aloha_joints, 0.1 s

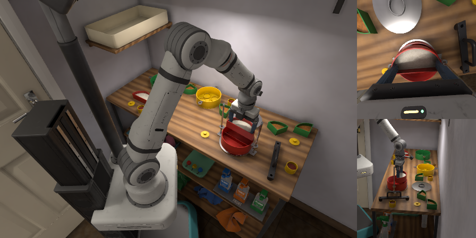R joints -33 27 110 0 43 -13, 474 270 114, -1 0 -100, 72 -69 0, 102. Torso joints 433. Base. Camera 236 -379 810, -5 72 -70, 100 0 -7
[-0.577, 0.471, 1.920, 0.005, 0.755, -0.230, 0.93, 0.433, 0.000, 0.000, 0.000]

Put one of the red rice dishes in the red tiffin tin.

[-0.575, 0.489, 1.927, 0.006, 0.730, -0.232, 0.94, 0.433, 0.000, 0.000, 0.000]
